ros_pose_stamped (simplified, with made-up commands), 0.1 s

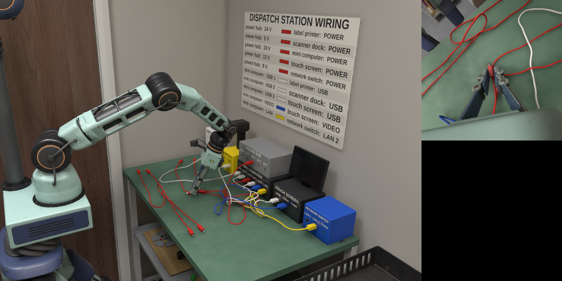R 531 91 27, -38 19 -91, 45 90 0, 15. Base. Camera -63 -1112 730, 45 82 -35, 88 -48 1
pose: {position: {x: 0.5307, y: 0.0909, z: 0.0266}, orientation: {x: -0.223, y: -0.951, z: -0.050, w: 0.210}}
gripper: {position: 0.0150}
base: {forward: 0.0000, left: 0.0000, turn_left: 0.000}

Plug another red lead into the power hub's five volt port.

pose: {position: {x: 0.5298, y: 0.0892, z: 0.0256}, orientation: {x: -0.223, y: -0.951, z: -0.044, w: 0.211}}
gripper: {position: 0.0002}
